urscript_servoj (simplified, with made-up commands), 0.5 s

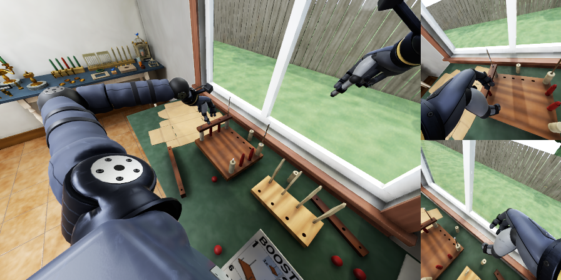R joints 104 11 -75 69 76 -71 61, 646 72 491, -1 38 -92, 99 11 3, 25, tips 15 19 124, 15 74 125, 6 43 74, -10 40 66, -22 39 60. L joints 57 93 -62 113 72 -47 59, 500 439 271, 14 -31 -94, -91 -42 1, 45, tips 15 -16 124, 24 -77 125, 6 -76 125, -10 -40 66, -21 -39 60. Torso joints 727. Base. Head 44 46. Camera 108 57 680, 50 49 -71, 70 -71 0
right: servoj([1.8076, 0.1959, -1.3104, 1.2029, 1.3328, -1.2466, 1.0649])
right: rq_move(188)
right: set_thumb([0.015, 0.019, 0.124])
right: set_index([0.015, 0.074, 0.125])
right: set_middle([0.006, 0.043, 0.074])
right: set_ring([-0.010, 0.040, 0.066])
right: set_little([-0.022, 0.039, 0.060])
left: servoj([0.9984, 1.6269, -1.0771, 1.9668, 1.2544, -0.8257, 1.0370])
left: rq_move(135)
left: set_thumb([0.015, -0.016, 0.124])
left: set_index([0.024, -0.077, 0.125])
left: set_middle([0.006, -0.076, 0.125])
left: set_ring([-0.010, -0.040, 0.066])
left: set_little([-0.021, -0.039, 0.060])
set_torso([0.727])
set_base([0.000, 0.000, 0.0000])
set_head([0.7762, 0.7956])

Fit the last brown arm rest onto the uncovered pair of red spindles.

right: servoj([1.8054, 0.2037, -1.3086, 1.2072, 1.3343, -1.2459, 1.0616])
right: set_index([0.015, 0.075, 0.125])
right: set_middle([0.006, 0.044, 0.073])
right: set_little([-0.021, 0.039, 0.059])
left: servoj([1.0014, 1.6186, -1.0731, 1.9689, 1.2459, -0.8377, 1.0460])
left: set_thumb([0.015, -0.017, 0.124])
left: set_index([0.024, -0.076, 0.125])
left: set_ring([-0.010, -0.040, 0.065])
left: set_little([-0.021, -0.040, 0.059])
set_base([0.000, 0.000, -0.0984])
